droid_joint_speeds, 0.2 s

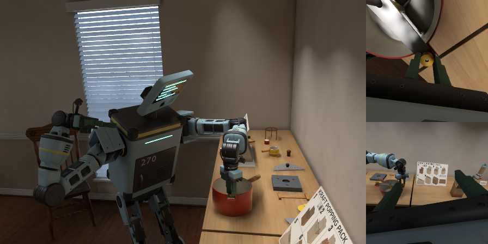R joints 60 63 50 140 -70 87 9, 255 -320 525, 81 58 -7, 57 -74 35, 110. L joints 114 27 -95 88 -86 88 140, 527 123 151, 0 0 -100, 98 -20 0, 27. Torso joints 465. Base. Camera 1354 -792 838, -76 60 -27, 63 77 -5

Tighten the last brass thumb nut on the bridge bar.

[0.00, 0.00, 0.00, 0.00, 0.00, 0.00, 0.00, 0.00, -0.05, -0.02, 0.06, -0.01, -0.05, 0.07, -1.99, 0.84, 0.000, 0.000, 0.000, 0.00]
